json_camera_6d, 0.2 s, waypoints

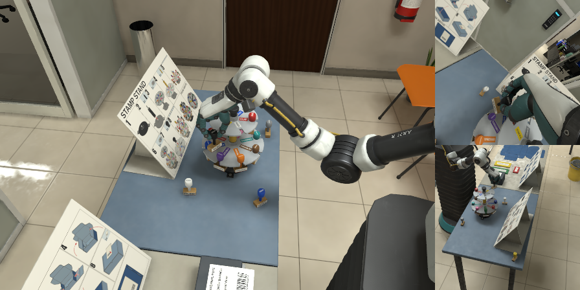R -10 -33 947, 1 71 71, -100 0 2, 15, tips 16 32 124, 24 61 125, 6 63 125, -10 43 56, -22 42 51. Base. Camera 888, -1 -71 -71
{"arm": {"position": [-0.010, -0.033, 0.947], "rotation": [-0.008, 0.707, -0.707, -1.000, 0.004, 0.016], "gripper": 0.015, "thumb": [0.016, 0.032, 0.124], "index": [0.024, 0.061, 0.125], "middle": [0.006, 0.063, 0.125], "ring": [-0.010, 0.043, 0.056], "little": [-0.022, 0.042, 0.051]}, "base": [0.000, 0.000, 0.000]}

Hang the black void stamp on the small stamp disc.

{"arm": {"position": [-0.031, -0.117, 0.961], "rotation": [-0.132, 0.703, -0.699, -0.991, -0.085, 0.102], "gripper": 0.000, "thumb": [0.019, 0.057, 0.114], "index": [0.021, 0.046, 0.120], "middle": [0.005, 0.051, 0.119], "ring": [-0.011, 0.042, 0.056], "little": [-0.021, 0.041, 0.052]}, "base": [0.000, 0.000, 0.000]}
